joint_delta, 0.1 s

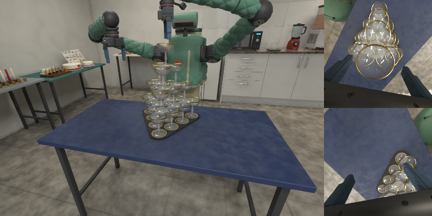R joints 123 54 -104 106 -69 97 -17, 719 -301 1085, 0 0 -100, -93 38 0, 102. L joints 121 27 -91 93 -62 101 1, 719 11 1202, 0 0 -100, 93 38 0, 102. Torso joints 495. Base. Camera 1589 240 1220, -87 -27 -42, -28 96 -3

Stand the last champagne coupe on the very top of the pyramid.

R500499500500500500501500 L504538506509499520478500 B500500500
